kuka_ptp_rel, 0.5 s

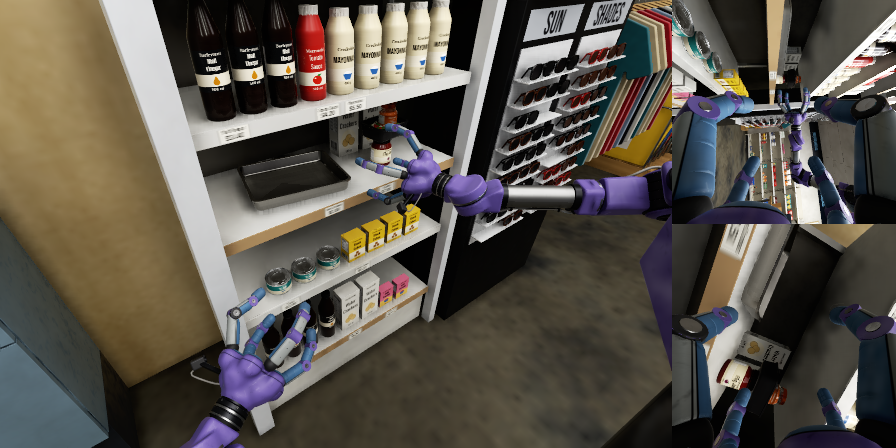R joints -21 46 115 -46 -39 128, 616 -501 1019, 96 -27 2, -11 -32 94, 170, tips 0 -95 179, 95 0 179, 0 95 179, -95 0 179. L joints 27 0 45 -115 107 -98, 628 -6 885, 8 -99 14, 69 16 71, 119, tips 0 70 179, 69 0 179, 0 -69 179, -69 0 179. Camera 317 336 1446, 38 -71 -59, -89 -46 -2

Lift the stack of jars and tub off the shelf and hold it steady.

R: PTP_REL {A1 7.62, A2 -16.29, A3 -0.32, A4 1.17, A5 -14.37, A6 -1.59}
R: GRIP(170.4)
L: PTP_REL {A1 0.82, A2 -0.09, A3 -1.58, A4 -0.06, A5 0.06, A6 -0.79}
L: GRIP(119.7)
